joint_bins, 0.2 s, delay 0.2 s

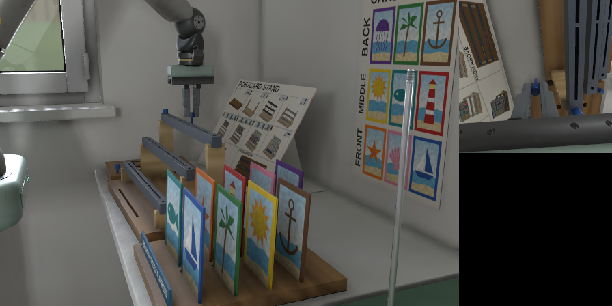R joints -4 27 14 98 -8 56 111, 542 138 198, 0 0 -100, -100 -1 0, 12. Torso joints 461. Base. Camera 226 -974 348, 35 91 -22, 93 -35 0

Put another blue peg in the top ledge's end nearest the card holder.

143 121 124 132 131 131 107 0 128 128 128 128
